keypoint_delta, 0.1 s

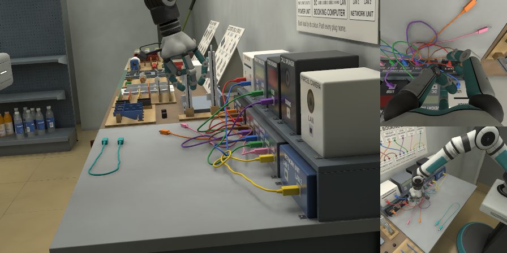R -18 223 1459, 24 97 3, 72 -20 66, 46, tips 0 28 101, 23 -7 147, 19 26 146, -19 26 146, -23 -8 147. Base. Camera 379, -2 23 97, 100 7 0

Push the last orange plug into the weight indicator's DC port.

R489511512478501521494505480t500500500i500500501m499501500r500500501l500500500 B500500500
